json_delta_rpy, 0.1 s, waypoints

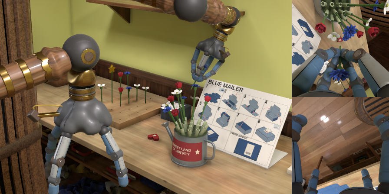R 497 -233 327, 0 0 -100, 0 100 0, 195, tips 0 -110 179, 109 0 179, 0 109 179, -109 0 179. L 433 631 324, -34 -26 -90, 10 -96 24, 0, tips 0 9 179, 10 0 179, 0 -11 179, -10 0 180. Camera 1037 -911 816, -46 82 -34, 87 49 2

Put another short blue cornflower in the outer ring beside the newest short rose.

{"right": {"position": {"x": -0.5, "y": 0.3, "z": 0.1}}, "left": {"position": {"x": 46.1, "y": -20.5, "z": -10.0}, "rotation": {"roll": -2.0, "pitch": 1.5, "yaw": -1.1}, "thumb": {"thumb_x": 0.0, "thumb_y": -9.2, "thumb_z": -5.4}, "index": {"index_x": -13.9, "index_y": 0.1, "index_z": -8.2}, "middle": {"middle_x": -0.1, "middle_y": 11.8, "middle_z": -6.7}, "ring": {"ring_x": 14.0, "ring_y": 1.6, "ring_z": -8.0}}}
